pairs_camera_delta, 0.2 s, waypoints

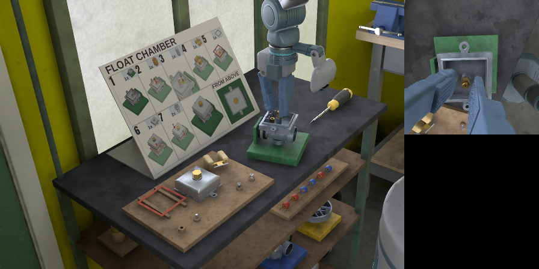R 197 -60 1271, 7 85 52, 74 30 -60, 21. Base. Camera 745, -7 -85 -52

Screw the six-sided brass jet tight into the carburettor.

position x=+2 y=-2 z=+3 rotation rx=-2.0 ry=-24.7 rz=-15.1
